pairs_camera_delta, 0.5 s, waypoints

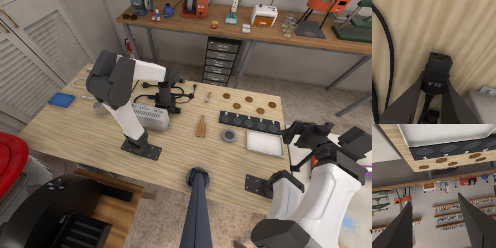R 443 39 560, 8 -53 84, -100 -6 6, 75. L -70 -78 764, -9 50 86, -9 86 -51, 33. Camera 629, 0 -51 -86

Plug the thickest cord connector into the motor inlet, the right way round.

L: position x=+0 y=-12 z=-29 rotation rx=+2.5 ry=-0.3 rz=+4.2 grip=-10
